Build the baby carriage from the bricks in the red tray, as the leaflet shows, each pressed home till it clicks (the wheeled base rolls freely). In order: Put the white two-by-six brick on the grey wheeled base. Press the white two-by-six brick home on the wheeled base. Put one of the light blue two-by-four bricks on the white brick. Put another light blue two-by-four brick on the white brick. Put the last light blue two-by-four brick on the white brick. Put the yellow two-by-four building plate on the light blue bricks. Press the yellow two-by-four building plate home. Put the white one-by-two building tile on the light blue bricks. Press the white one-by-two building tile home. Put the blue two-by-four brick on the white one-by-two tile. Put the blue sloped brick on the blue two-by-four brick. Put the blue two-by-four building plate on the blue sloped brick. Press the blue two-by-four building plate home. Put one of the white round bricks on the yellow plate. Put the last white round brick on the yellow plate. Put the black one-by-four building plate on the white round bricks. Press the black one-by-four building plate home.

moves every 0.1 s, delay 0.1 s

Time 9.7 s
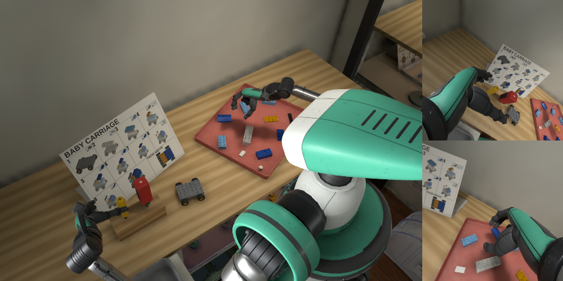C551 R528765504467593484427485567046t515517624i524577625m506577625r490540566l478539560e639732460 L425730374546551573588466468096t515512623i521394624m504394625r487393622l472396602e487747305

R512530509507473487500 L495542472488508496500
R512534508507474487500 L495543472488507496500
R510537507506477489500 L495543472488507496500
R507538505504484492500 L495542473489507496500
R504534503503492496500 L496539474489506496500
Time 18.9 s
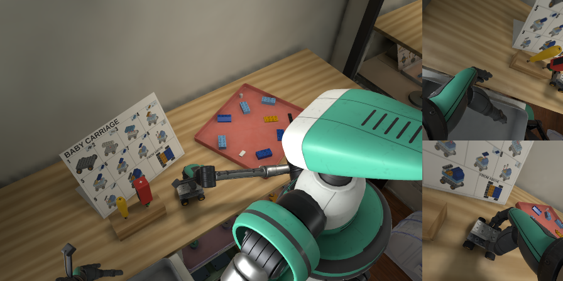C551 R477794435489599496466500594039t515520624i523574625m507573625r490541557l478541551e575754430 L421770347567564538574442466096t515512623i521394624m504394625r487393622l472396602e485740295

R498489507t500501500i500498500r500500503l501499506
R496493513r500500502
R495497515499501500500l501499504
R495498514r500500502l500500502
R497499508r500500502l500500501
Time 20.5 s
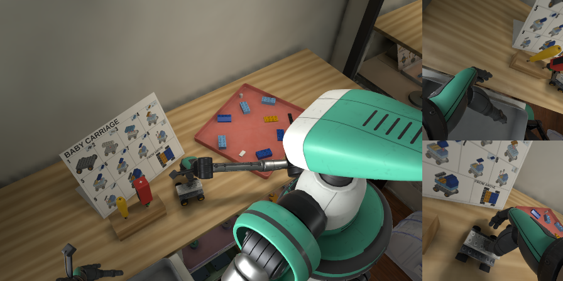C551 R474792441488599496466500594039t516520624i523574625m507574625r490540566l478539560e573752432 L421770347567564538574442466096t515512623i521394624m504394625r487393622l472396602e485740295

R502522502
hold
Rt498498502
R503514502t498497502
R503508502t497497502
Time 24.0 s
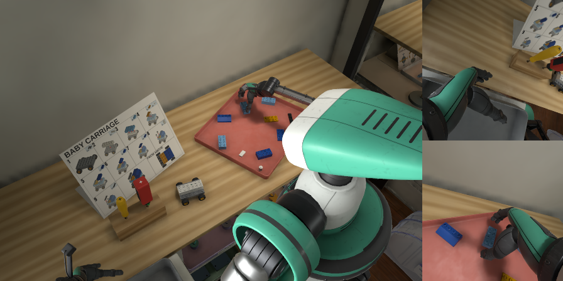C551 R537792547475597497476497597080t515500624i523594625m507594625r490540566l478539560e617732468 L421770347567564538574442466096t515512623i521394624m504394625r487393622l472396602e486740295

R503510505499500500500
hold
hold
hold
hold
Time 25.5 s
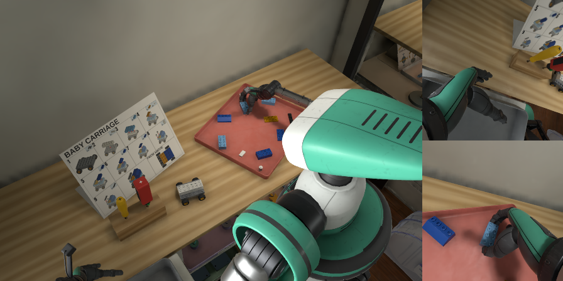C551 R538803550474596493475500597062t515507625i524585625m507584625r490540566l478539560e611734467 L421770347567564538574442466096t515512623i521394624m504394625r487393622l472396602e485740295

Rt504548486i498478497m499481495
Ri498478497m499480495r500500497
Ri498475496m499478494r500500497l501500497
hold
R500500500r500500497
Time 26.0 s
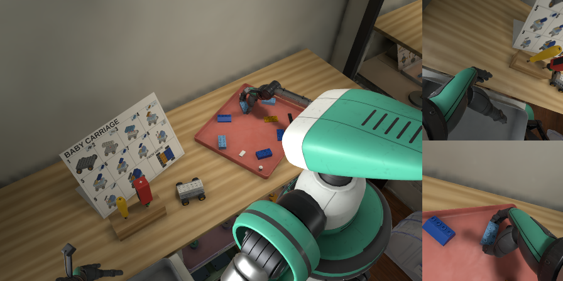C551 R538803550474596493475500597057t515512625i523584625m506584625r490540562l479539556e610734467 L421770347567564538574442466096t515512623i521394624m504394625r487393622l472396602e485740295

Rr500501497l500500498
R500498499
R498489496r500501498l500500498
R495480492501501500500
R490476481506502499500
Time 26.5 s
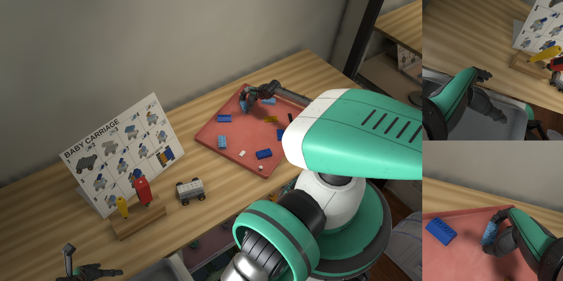C551 R537800549474596493475500597057t515512625i523584625m506584625r490541558l479539553e612734467 L421770347567564538574442466096t515512623i521394624m504394625r487393622l472396602e485740295

R483476468511502498500t503545486r500501499l500501499
R476480455514503497500
R471484448516503498500e506515487
R469488444514502499500r499501499l500501499e498517486
R468491443511502500500e490518486
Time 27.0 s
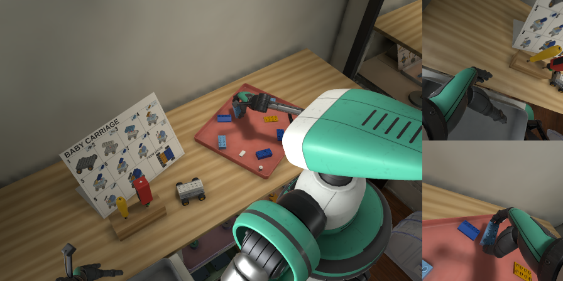C551 R526789529477596517479478595057t514512625i523584625m506584625r490542557l478540552e620738463 L421770347567564538574442466096t515512623i521394624m504394625r487393622l472396602e485740295

R468493443506501501500
R468495444502499501500
R468496445499498501500
R468497445497498502500
R468497444496497502500e477512486
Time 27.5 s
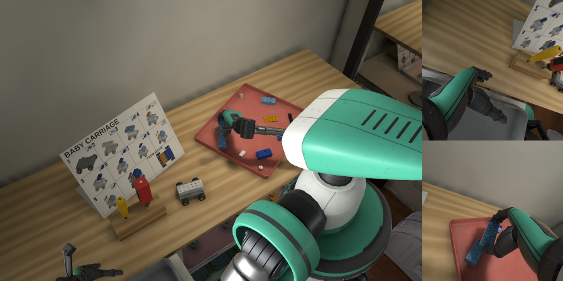C551 R509786499475594523479472594057t514512625i523584625m506584625r490542556l478541551e612747455 L421770347567564538574442466096t515512623i521394624m504394625r487393622l472396602e485740295

R469498445496497502500e475510486
R469498445496497502500e473510483
R469499445496497502500e472510481
R468500446494497502500e470508480
R468500446492497501500e469506479
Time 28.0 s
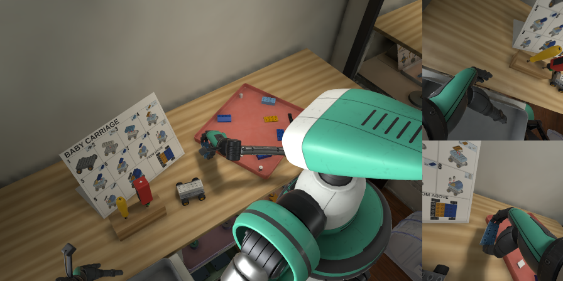C551 R491785469471595515475478594057t514512625i523584625m506584625r490542556l478541551e598754446 L421771347567564538574442466096t515512623i521394624m504394625r487393622l472396602e485740295

R469500447491496500500e469504479
R471501450491495499500e470501479
R474501456491496498500e472499481
R478501463492497498500
R483503471493497498500
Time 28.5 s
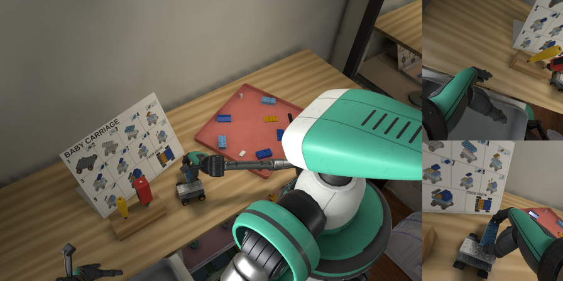C551 R476786442472596497469493595057t514512625i523584625m506584625r490542556l478541551e582755435 L421771347567564538574442466096t515512623i521394624m504394625r487393622l472396602e485740295

R487503478495497498500
R491503485
R494504490
R497502495
R500501499
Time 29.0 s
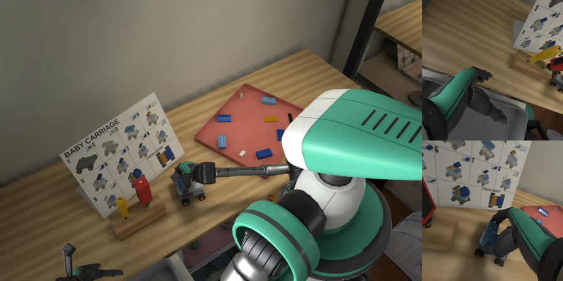C551 R470788432474596491466500594057t514512625i523584625m506584625r490542556l478541551e575754429 L421770347567564538574442466096t515512623i521394624m504394625r487393622l472396602e485740295

hold
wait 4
R501502500499500500500
R501503500499501500500
R501504500
R501504500
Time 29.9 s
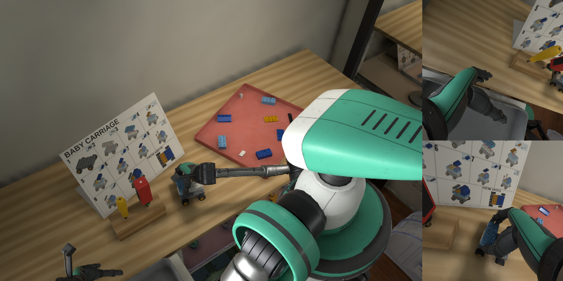C551 R470788432474596490467500594057t514512625i523584625m506584625r490542556l478541551e575754429 L421770347567564538574442466096t515512623i521394624m504394625r487393622l472396602e485740295

R501504500
R500503500
R500503500
R500505501
R500508501
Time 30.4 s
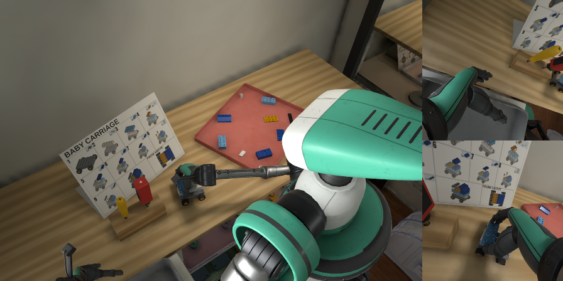C551 R470790432474596491467500594057t514512625i523584625m506584625r490542556l478541551e575755428 L421770347567564538574442466096t515512623i521394624m504394625r487393622l472396602e485740295

R501510501
R501510501
R501509500
R501509501
hold
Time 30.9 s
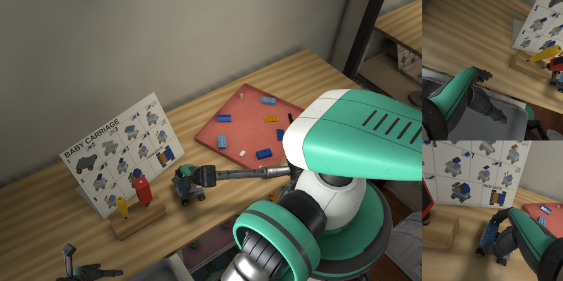C551 R470791432473596491467500594057t515511625i523583625m506583625r490542556l478541551e575755428 L421770347567564538574442466096t515512623i521394624m504394625r487393622l472396602e485740295

R501509501
Rm500478496r500501500l500501500
hold
hold
hold
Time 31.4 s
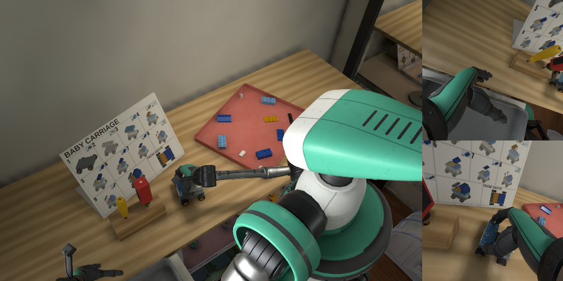C551 R470791432473596491467500594057t515511625i524583625m507583625r490543556l478542551e575755428 L421770347567564538574442466096t515512623i521394624m504394625r487393622l472396602e485740295

R501506501t501529495i499485499m500487498
R501504501t500505500i500497500m500497500
R501502501t500499500i500501500m500501500
R501500500t500499500i500502500m500501500
Rt500499500i500502500m500502500
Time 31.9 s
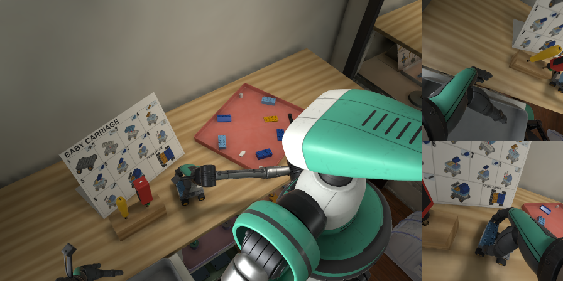C551 R470791432473596491467500594060t515509625i524584625m507584625r490543556l478542551e575755428 L421771347567564538574442466096t515512623i521394624m504394625r487393622l472396602e485740295

R500499500t500499500i500502500m500502500
R500496500t500492499i499507500m499507500r500499502l501499502
R501493501t500489499i499512500m499512500r500498504l500499502
R505485508502501501500t500491500i500509500m499510500r500498507l501498505e503498508
R510479517504503502500t500496500i500503500m500504500l500499503e507499513
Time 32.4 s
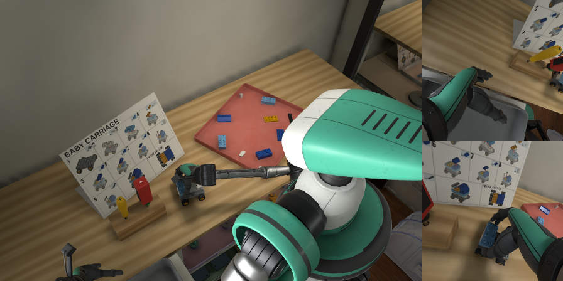C551 R471790432474596490467500594075t515502624i524593626m507592625r490542558l478541552e575755428 L421770347567564538574442466096t515512623i521394624m504394625r487393622l472396602e485740295

R519480529508506503500i500498500m500498500l501498505e515501516
R527486539511509504500t500501500r500500502l501499504
R531491547510510503500r500500502l501499503
R533495552508510501500r500500502
R533499555505509499500l500500501e527498521
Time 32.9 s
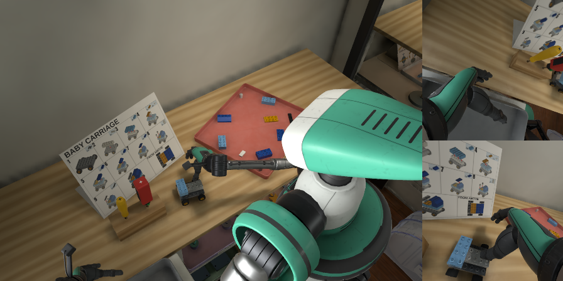C551 R481781450469595508479485597081t515499624i524595626m506595625r490541564l479539559e585756436 L421770347567564538574442466096t515512623i521394624m504394625r487393622l472396602e485740295

R533502555502508499500e527496521
R533504555500508499500e527495519
R532507554498507499500e525494517
R530511552493505499500e524493515
R528516548489503499500e521492513
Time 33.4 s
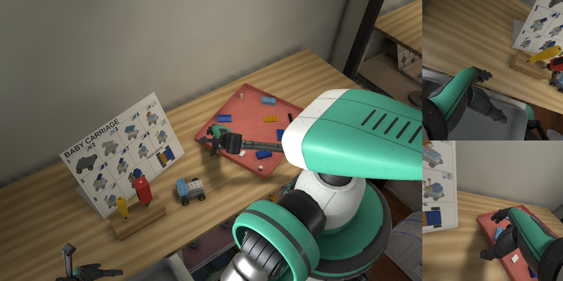C551 R499783480472595515493482598081t515499624i524595626m506594625r490541566l478539560e600754447 L421770347567564538574442466096t515512623i521394624m504394625r487393622l472396602e485740295

R522521538489502500500e516494510
R515524526490501500500
R508523514494500500500
R504518507
R502511502
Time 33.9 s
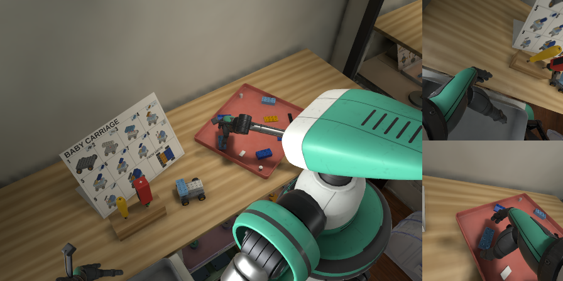C551 R510794497473596499496500600081t515499624i524595626m506594625r490541566l478539560e607751451 L421770347567564538574442466096t515512623i521394624m504394625r487393622l472396602e485740295

hold
R500500499
hold
hold
hold
R499507500t500506500i500496500m500495500
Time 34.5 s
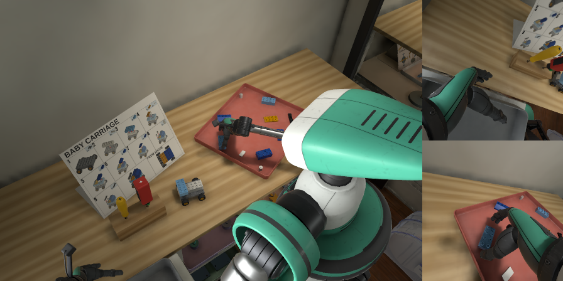C551 R510797497473596499496500600081t515499624i524595626m506594625r490541566l478539560e607752450 L421770347567564538574442466096t515512623i521394624m504394625r487393622l472396602e485740295

R499514499500499500500
R500514499t500506500i500496500m500495500
R500510499t500506500i500496500m500495500
R500506500t500506500i500496500m500495500
R500503500t500505500i500496500m500495500
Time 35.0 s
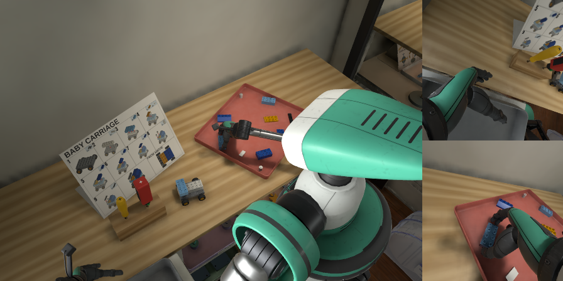C551 R510802497473596499495500600069t515505624i523590626m506589625r490541566l478539560e607752449 L421770347567564538574442466096t515512623i521394624m504394625r487393622l472396602e485740295

R500501500t500505500i500496500m500495500
Rt499500500i500495500m500499500
R500501500
Rt500508500m500496499
Rt502527497i499490500m500488498r500500498l501501498
Rt504542490i499482498m500480495r500500497
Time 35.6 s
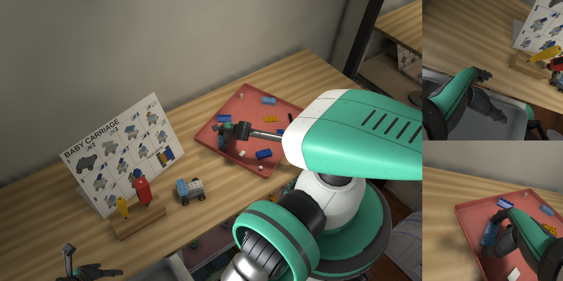C551 R510803497473596499495500600061t515509624i524584625m506584625r490541566l478539560e607753449 L421770347567564538574442466096t515512623i521394624m504394625r487393622l472396602e485740295

Rt504545487i498478497m499478494l501500497
Rt504545487i498477496m499476494r500500497l501500497
Ri498476496r500500497
Rl500500498
R500498499r500500497l500500498
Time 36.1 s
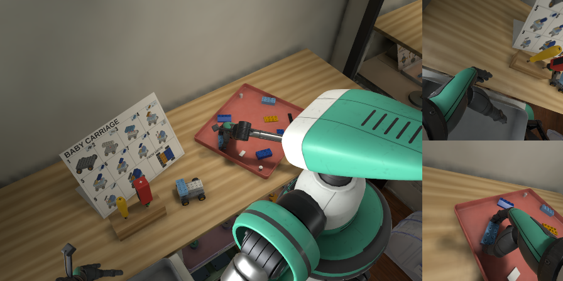C551 R510803497473596499495500600057t516512625i523584625m506584625r490541561l479540555e607753449 L421770347567564538574442466096t515512623i521394624m504394625r487393622l472396602e485740295

R499488497
R497477493501500500500t503545486r500501497l500501498
R492471482507500500500
R486471469512500500500e493503495
R479476455513498500500r500501498l500501498
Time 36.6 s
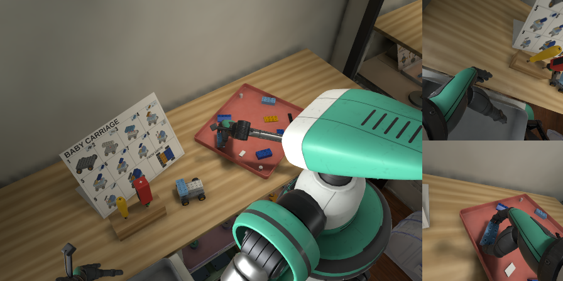C551 R507793492473596505495493600057t516512625i523584625m506584625r490541558l478540553e606753449 L421770347567564538574442466096t515512623i521394624m504394625r487393622l472396602e485740295

R474482446512496500500
R471488441506494500500
R471492441501492501500e477506484
R472495443498491501500e478504485
R473498445496491500500e478503483
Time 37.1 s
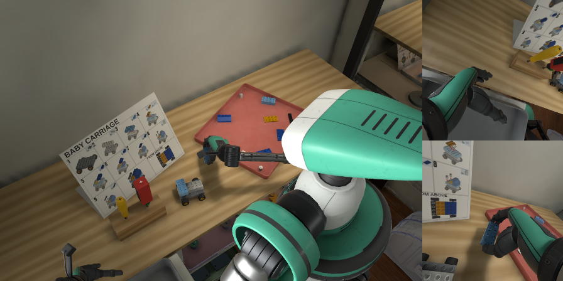C551 R493786463471594514485481597057t516512625i523584625m506584625r490542556l478541551e597756441 L421771347567564538574442466096t515512623i521394624m504394625r487393622l472396602e485740295

R475499450492490499500e479502484
R478501458490490498500e481500487
R483502468490492497500e484500490
R487503476491494497500e488499493
R492504485494496498500
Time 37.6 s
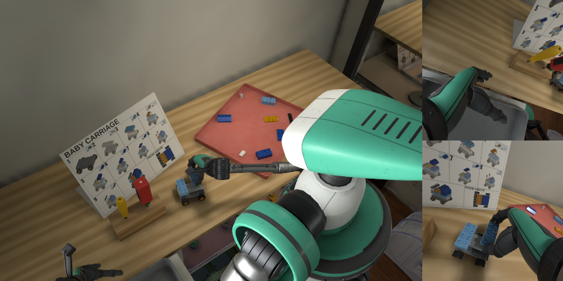C551 R481786439473596496470496595057t516512625i523584625m506584625r490542556l478541551e586757433 L421771347567564538574442466096t515512623i521394624m504394625r487393622l472396602e485740295

R495505491497498499500
R498504495
hold
hold
hold
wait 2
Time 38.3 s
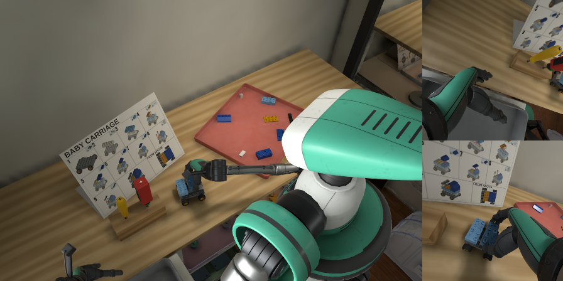C551 R479788436474596491467500595057t516512625i523584625m506584625r490542556l478541551e583757431 L421770347567564538574442466096t515512623i521394624m504394625r487393622l472396602e485740295

hold
R498500499500499500500
R497501499
R497502499
R497502499
R498502499
R499502499
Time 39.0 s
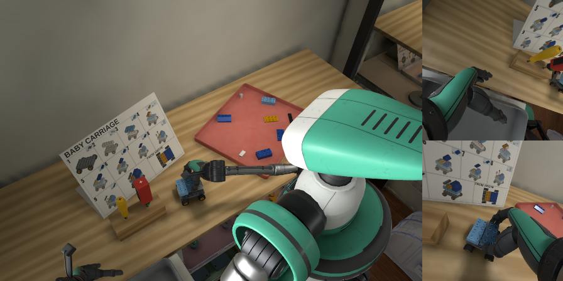C551 R478789435474596491466500594057t516512625i523584625m506584625r490542556l478541551e582757431 L421770347567564538574442466096t515512623i521394624m504394625r487393622l472396602e485740295

R500502499
R500502500
R500502500
R500502500
R500504500
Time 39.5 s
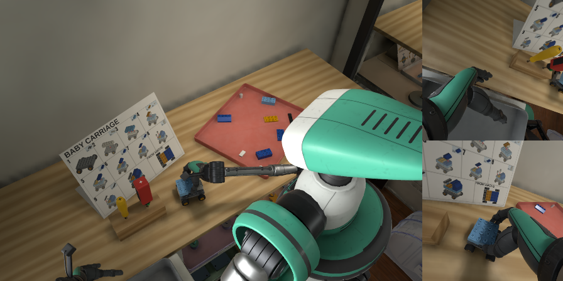C551 R478790435474596491467500594057t516512625i523584625m506584625r490542556l478541551e582757431 L421770347567564538574442466096t515512623i521394624m504394625r487393622l472396602e485740295

R500505500
R501508500
R501510500
R501511500t502544486r499501500
R501510500
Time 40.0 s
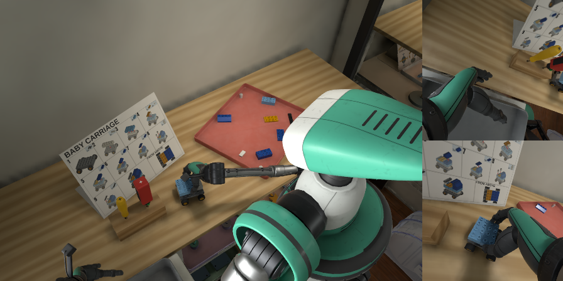C551 R477791435473596491466499594057t516512625i523584625m506584625r490542556l478541551e582757430 L421770347567564538574442466096t515512623i521394624m504394625r487393622l472396602e485740295

R501510500499500499500
hold
hold
hold
R502507500t500533493i499484498m500484497
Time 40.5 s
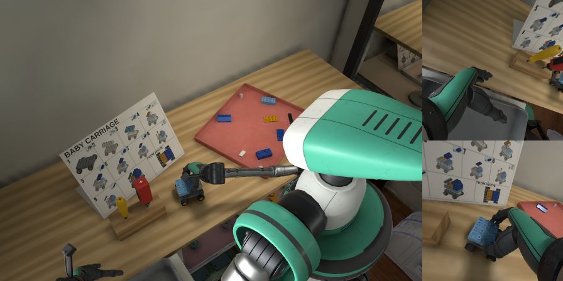C551 R477791435473596491466500594057t516512624i523584625m506583625r489543556l478541551e582757430 L421770347567564538574442466096t515512623i521394624m504394625r487393622l472396602e485740295

R502504501t500510499i500495500m500495500
R501502500t500499500i500501500m500501500
R501501500t500499500i500501500
R500500500t500499500i500502500m500502500
R500499500t500498500i500502500m500502500
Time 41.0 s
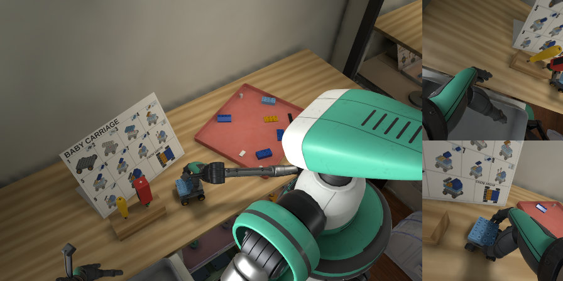C551 R478791435474596490466500594062t516509624i524586625m506586625r489543556l478541551e583757430 L421771347567564538574442466096t515512623i521394624m504394625r487393622l472396602e485740295

R500496500t500494499i500506500m500506500r500499502l500499501
R501493501t499488499i500511500m500511500l500499503
R505485507501499500500t499490500r500498506
R511478515502499500500t499495501i500504500m500505500r500499504l501499505
R520479527505497500500i500499500m500499500e518497521
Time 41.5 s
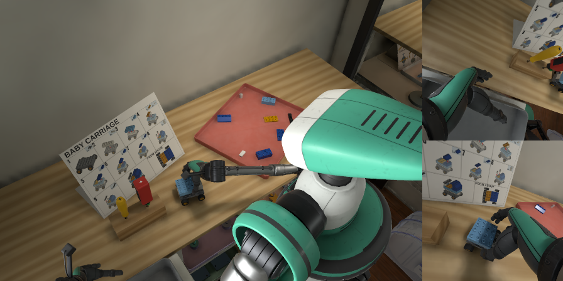C551 R478788436474596491466500594082t515499624i524596625m507596625r490541559l478540553e583757431 L421770347567564538574442466096t515512623i521394624m504394625r487393622l472396602e485740295

R527484537509495500500i500497500r500500502e528496528
R532488544512493500500t500501500l500500502e538494531
R535491547513492500500r500500502e544492530
R536493549514491500500r500500502l500500502e548487530
R536495549513490499500r500500502e550482528
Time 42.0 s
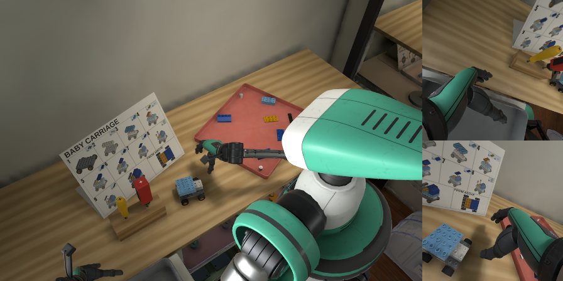C551 R493780456474596505457484589081t515499625i524594625m507595625r490541563l478539558e600754445 L421770347567564538574442466096t515512623i521394624m504394625r487393622l472396602e485740295

R536496550512490498500r500500502l501500501e549476526
R536497550510490497500e547471525
R536498550508489496500
R535499551507489495500
R535499551507489495500
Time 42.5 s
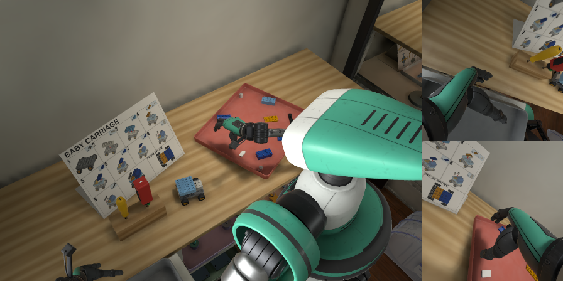C551 R513778484476595520440470574081t515499624i524594625m507595625r490541565l479539559e625741459 L421771347567564538574442466096t515512623i521394624m504394625r487393622l472396602e485740295

R535501551506488494500
R536502550506488494500
R535502551506489494500
R535503551505489493500
R535504550504489492500
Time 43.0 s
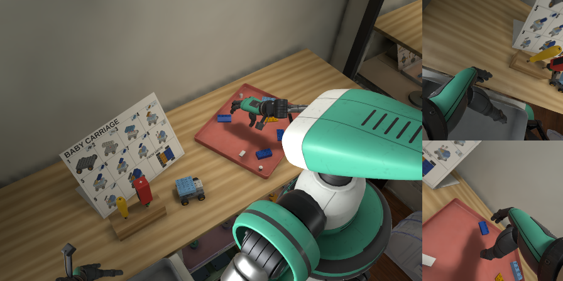C551 R532779511481595526422469555081t515499624i524594625m507595625r490541566l479539559e641721465 L421770347567564538574442466096t515512623i521394624m504394625r487393622l472396602e485740295

R533505548502490491500
R531505546501490490500
R530506545500491489500
R530508544499491489500
R528511542498491489500
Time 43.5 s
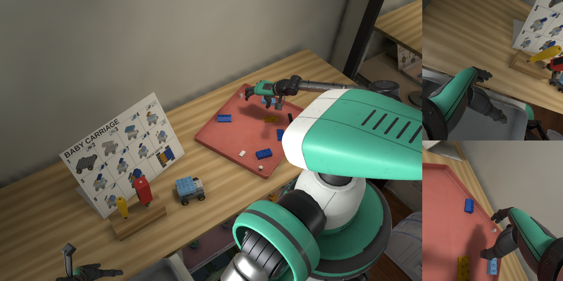C551 R551781538493596528409482538081t515499624i524594625m507595625r490541566l479539559e641710470 L421770347567564538574442466096t515512623i521394624m504394625r487393622l472396602e485740295

R527514542499491490500
R524518537499492491500
R519522529500495494500
R513523519501497496500
R508521510501499498500
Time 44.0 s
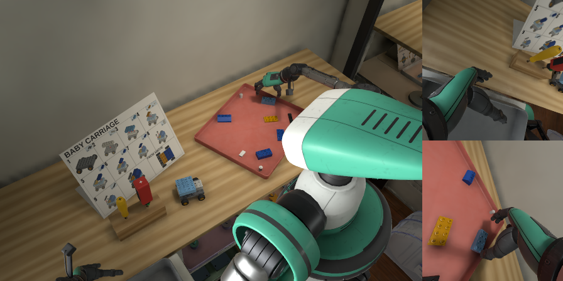C551 R565790558505597524403498525081t515499624i524594625m507595625r490541566l479539559e626718473 L421770347567564538574442466096t515512623i521394624m504394625r487393622l472396602e485740295

R504516504
hold
R501502500
hold
hold
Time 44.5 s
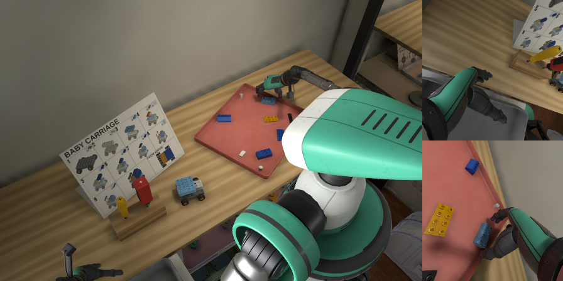C551 R567797561506597525403500525081t515499624i524594625m507595625r490541566l479539559e620721473 L421770347567564538574442466096t515512623i521394624m504394625r487393622l472396602e485740295

hold
R500507501t500505500i500495500m500495500
R499514501500499500500
R498514501i500495500m500495500
R499510501t500504500i500495500m500495500
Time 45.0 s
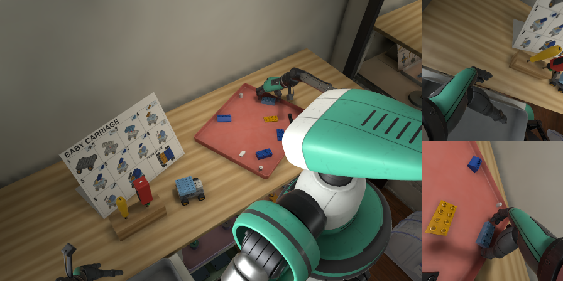C551 R567801561506597525403500524072t515503624i524590625m507591625r490541566l479539559e617723473 L421770347567564538574442466096t515512623i521394624m504394625r487393622l472396602e485740295

R500506500t500504500i500495500m500495500
Rt500504500i500495500m500495500
R501501500t500504500i500495500m500495500
Rt500504500i500495500m500495500
Rt500499500i500501500m500495500
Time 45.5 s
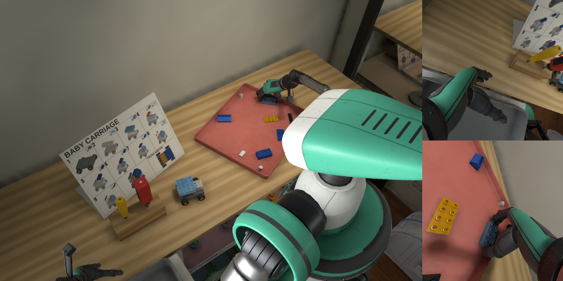C551 R567803561506597525403500524062t515507624i524584625m506584625r490541566l479539559e613724473 L421770347567564538574442466096t515512623i521394624m504394625r487393622l472396602e485740295

Rt501516499i499493500m500493499r500500499l500500499
Rt502533495i499485498m499486497r500500497l500500497
R500500500t504547488i498478496m499480494
Rt503545488r500500497
Rt504546487i498476496m500477494r500500497l501501498
Rl501501498
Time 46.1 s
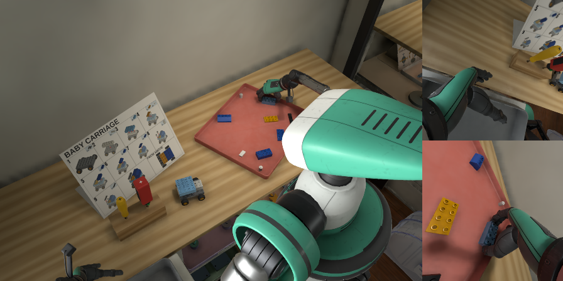C551 R567803561506597525403500524058t515510624i523582625m506582625r490541562l478540556e613724473 L421770347567564538574442466096t515512623i521394624m504394625r487393622l472396602e485740295

Rr500501497l501501498
R499499500
R498490497m499477493r500501497l500500498
R495480492
R490476482501502502500e540484499
R483478471502504505500t503545487r500501498l500501498e544480496
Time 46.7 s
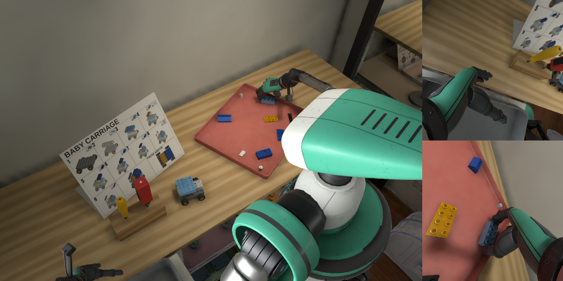C551 R566799560506597525403500524057t515510625i524582625m507582625r490542558l479541553e619723473 L421771347567564538574442466096t515512623i521394624m504394625r487393622l472396602e485740295

R478483460503506508500
R473486454502507510500
R472489452501507511500
R472492455500507512500
R471494454498508512500
